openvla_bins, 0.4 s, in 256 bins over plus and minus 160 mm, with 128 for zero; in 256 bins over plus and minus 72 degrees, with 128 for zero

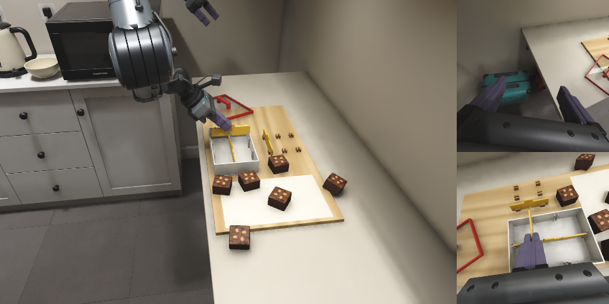R -7 -82 968, 67 53 52, 13 60 -79, 2. L -78 -601 1459, 68 70 20, -36 56 -74, 94. Base. Camera 626, 0 -80 -61

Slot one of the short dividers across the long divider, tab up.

128 137 133 128 129 127 0 128 128 128 128 128 128 255 128 128 128
